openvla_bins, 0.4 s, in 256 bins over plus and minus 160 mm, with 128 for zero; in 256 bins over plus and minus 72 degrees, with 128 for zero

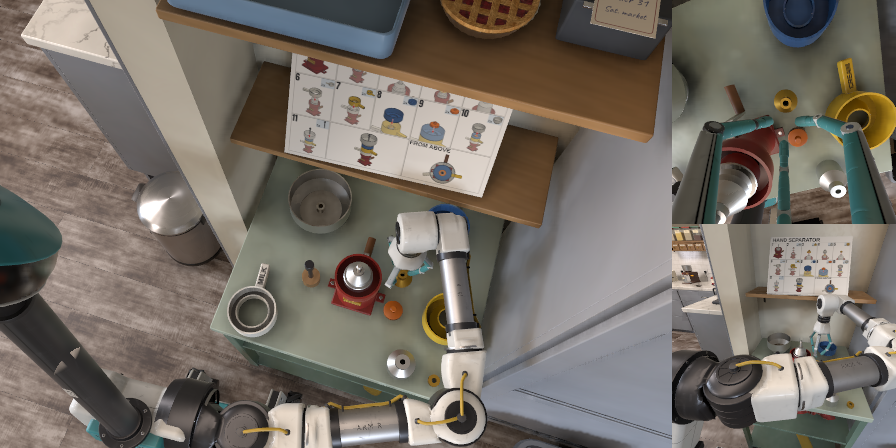R 159 118 1418, 0 36 93, 42 85 -32, 38, tips 0 -26 200, 22 13 199, -22 13 199. Base. Camera 1474, 0 -38 -93

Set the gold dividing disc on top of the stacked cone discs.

136 127 159 126 128 129 56 128 128 128 128 128 128 128 128 128 128 128 128
